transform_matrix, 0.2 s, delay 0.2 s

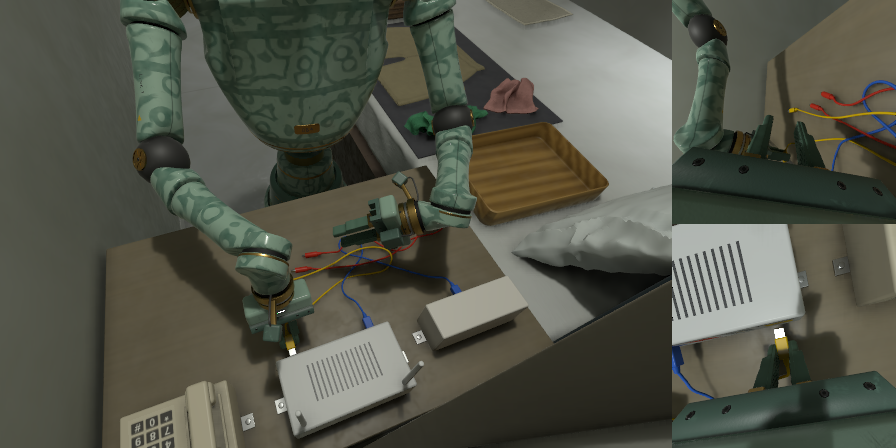R 590 -97 44, 32 6 -94, 18 -98 0, 15. L 438 34 137, -13 -90 -42, 7 42 -91, 31. Base. Camera 799 -56 702, -57 12 -82, 17 98 2
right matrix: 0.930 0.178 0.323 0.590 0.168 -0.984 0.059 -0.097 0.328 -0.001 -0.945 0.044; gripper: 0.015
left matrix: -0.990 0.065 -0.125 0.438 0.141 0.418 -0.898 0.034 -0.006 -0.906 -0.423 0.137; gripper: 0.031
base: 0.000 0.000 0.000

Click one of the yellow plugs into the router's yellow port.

right matrix: 0.929 0.178 0.325 0.600 0.168 -0.984 0.059 -0.095 0.331 0.000 -0.944 0.045; gripper: 0.000
left matrix: -0.990 0.065 -0.125 0.437 0.141 0.418 -0.898 0.034 -0.006 -0.906 -0.423 0.137
